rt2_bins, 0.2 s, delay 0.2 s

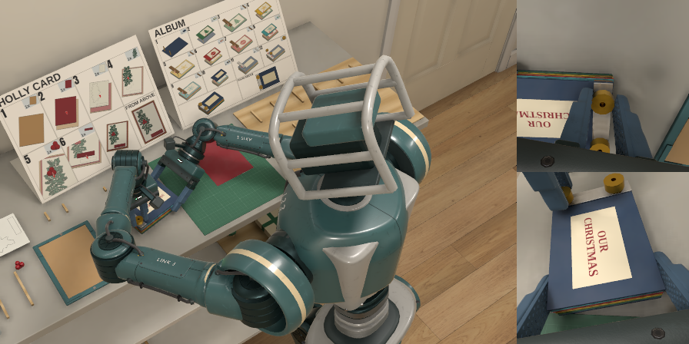R 565 -19 836, 7 80 -59, 100 -9 0, 95. L 544 86 865, 0 0 -100, 27 96 0, 22. Base. Camera -358 760 2287, 40 -52 -75, -78 -62 1

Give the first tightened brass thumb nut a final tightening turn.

0 128 128 128 128 128 128 1 128 128 128 128 128 128 172 128 128 128
